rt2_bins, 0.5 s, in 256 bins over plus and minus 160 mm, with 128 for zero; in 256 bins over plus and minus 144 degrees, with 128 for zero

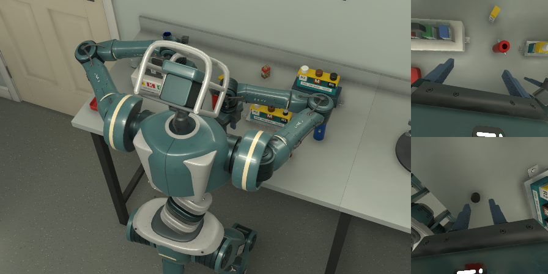R 294 -37 923, 0 1 -100, 95 -31 0, 42. L 382 158 1030, 30 -6 -95, -21 -98 0, 110. Base. Camera -885 -514 2424, 57 28 -77, 38 -92 -5

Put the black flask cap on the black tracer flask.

0 119 131 110 128 128 136 157 128 128 128 128 128 128 0 128 128 128
